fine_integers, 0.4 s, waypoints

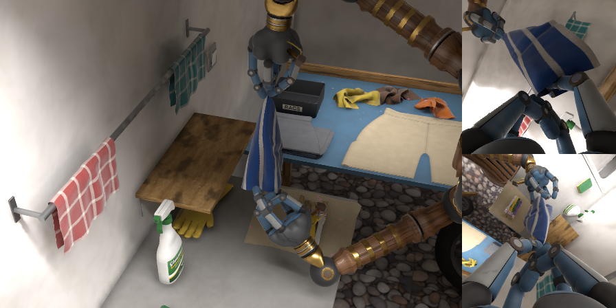R 601 -31 1471, 8 1 -100, 100 0 8, 0, tips 0 -3 174, -25 0 111, 8 13 180, 18 0 144. L 593 54 1221, 71 -25 66, -1 -94 -34, 45, tips 0 30 175, -27 0 110, 0 -35 179, 12 0 139. Base. Camera 279 1205 2206, 27 -76 -59, -95 -32 -1
60084,-3088,147116,21848,21807,1021,0,0,-325,17361,-2523,4,11102,814,1253,18026,1774,7,14424,59288,5392,122064,-11402,4887,-27470,4527,0,3031,17529,-2696,-14,10988,2,-3456,17857,1237,20,13941,0,0,0

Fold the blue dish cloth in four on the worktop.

60089,-3104,147122,21836,21797,1002,0,0,-170,17264,-2613,4,11434,694,860,17844,2565,6,13394,59296,5381,122061,-11394,4892,-27474,4372,0,2785,17729,-2620,-17,11428,2,-3146,17855,1779,15,12895,5,16,4
